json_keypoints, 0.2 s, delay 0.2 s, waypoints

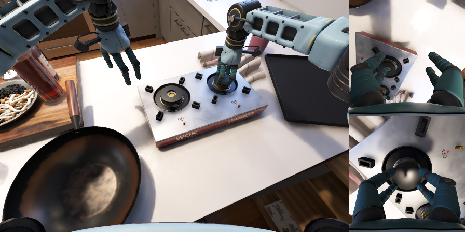R 609 -191 99, 0 0 -100, -99 13 0, 42, tips 20 -28 130, 19 30 130, -19 30 130, -19 -29 130. L 527 157 198, 1 -2 -100, 74 67 0, 86, tips 19 51 131, 19 -51 131, -19 -51 131, -19 51 131. Base. Head 0 55. Camera 128 0 523, 57 0 -82, 0 -100 0
{"right": {"points": [608.8, -190.8, 218.9, 639.9, -195.3, 99.0, 578.7, -187.1, 98.8], "thumb": [19.9, -28.5, 129.8], "index": [18.6, 29.6, 130.3], "middle": [-18.6, 29.6, 130.4], "ring": [-18.6, -28.9, 130.2]}, "left": {"points": [525.8, 159.8, 318.0, 566.6, 192.8, 197.9, 488.3, 122.0, 198.2], "thumb": [19.0, 50.7, 130.6], "index": [18.6, -51.0, 130.9], "middle": [-18.6, -51.1, 130.9], "ring": [-18.6, 50.9, 130.9]}, "base": [0.0, 0.0, 0.000], "head": [0.001, 0.960]}

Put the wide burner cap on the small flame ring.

{"right": {"points": [608.7, -190.9, 214.9, 632.4, -194.2, 95.0, 586.2, -188.2, 94.8], "thumb": [18.9, -13.0, 125.3], "index": [18.6, 1.6, 120.3], "middle": [-18.6, 1.6, 120.4], "ring": [-18.6, -1.9, 120.2]}, "left": {"points": [526.4, 160.9, 317.7, 567.2, 193.8, 197.5, 489.0, 123.1, 197.9], "thumb": [19.0, 51.4, 130.6], "index": [18.6, -50.7, 131.0], "ring": [-18.6, 50.7, 130.9]}, "base": [0.0, -0.1, 0.000]}
